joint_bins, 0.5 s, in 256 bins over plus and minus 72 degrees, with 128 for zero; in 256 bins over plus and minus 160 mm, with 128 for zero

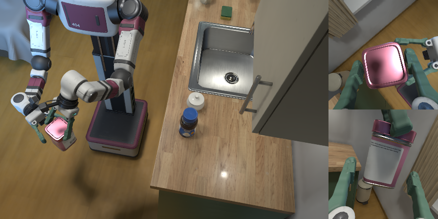R joints 28 3 63 -82 55 -93, 567 -10 1127, 47 88 4, 88 -47 1, 100. L joints 61 10 78 -151 102 -2, 594 36 1204, 45 -33 -83, -48 -88 9, 81. Torso joints 897. Camera 1024 475 2162, -52 -6 -85, -18 98 3

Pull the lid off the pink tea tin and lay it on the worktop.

139 120 111 128 121 119 153 128 128 128 128 128 128 183 128
